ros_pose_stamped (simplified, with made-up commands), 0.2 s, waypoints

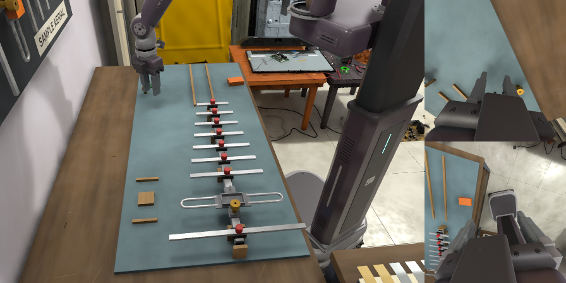R 344 67 260, 0 0 -100, 0 -100 0, 94. L 360 578 76, -2 -1 -100, 92 40 -3, 37. Base. Camera -612 948 667, 65 -42 -63, -53 -85 2
right_pose: {position: {x: 0.3443, y: 0.0674, z: 0.2598}, orientation: {x: 1.000, y: 0.000, z: 0.000, w: 0.001}}
right_gripper: {position: 0.0940}
left_pose: {position: {x: 0.3595, y: 0.5779, z: 0.0760}, orientation: {x: -0.548, y: -0.837, z: 0.011, w: 0.007}}
left_gripper: {position: 0.0375}
base: {forward: 0.0000, left: 0.0000, turn_left: 0.000}

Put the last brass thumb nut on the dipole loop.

right_pose: {position: {x: 0.3440, y: 0.0674, z: 0.2598}, orientation: {x: 1.000, y: 0.000, z: -0.001, w: 0.001}}
left_pose: {position: {x: 0.4254, y: 0.5726, z: 0.0695}, orientation: {x: -0.473, y: -0.881, z: 0.004, w: 0.003}}
base: {forward: -0.0001, left: 0.0000, turn_left: 0.000}
